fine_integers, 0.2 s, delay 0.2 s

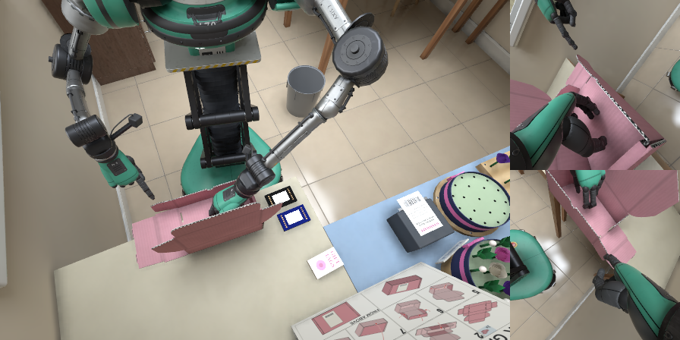R 308 -283 862, -43 -19 -88, 80 36 -47, 0, tips 31 83 87, 26 144 96, 5 40 64, -10 38 58, -19 32 61. L 456 -18 782, 23 5 -97, -3 100 5, 42, tips 15 -19 124, 24 -76 126, 6 -75 125, -10 -40 66, -22 -39 59. Base. Camera 715 7 1605, -43 8 -90, 17 99 1
30794,-28304,86160,-15302,-23603,5926,0,3052,8310,8735,2639,14354,9633,519,4017,6425,-1021,3813,5799,-1942,3213,6076,45625,-1794,78168,-304,29041,747,4191,1540,-1857,12433,2379,-7581,12579,642,-7515,12505,-1013,-4031,6591,-2172,-3876,5947,0,0,0

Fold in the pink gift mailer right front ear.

31341,-27395,82815,-15226,-23521,6008,0,3047,8300,8751,2633,14358,9626,520,3971,6432,-1024,3743,5874,-2000,3596,5581,45554,-1761,77227,-243,29072,1053,4895,1544,-1867,12434,2664,-8988,12576,645,-7521,12502,-1017,-4035,6586,-2145,-3869,5950,0,0,5
